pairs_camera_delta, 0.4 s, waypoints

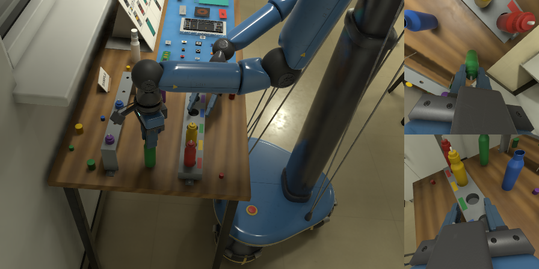R -10 -78 1183, -36 91 -19, -92 -33 20, 50. L -145 13 1018, -9 67 74, 45 69 -57, 24. Base. Camera 891, 8 -67 -74

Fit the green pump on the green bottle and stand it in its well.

R: position x=-1 y=+0 z=-1 | L: position x=+14 y=-24 z=-4 rotation rx=+3.4 ry=-24.4 rz=-27.1 grip=-24 | base forward=+1 left=-1 turn_left=+0.0
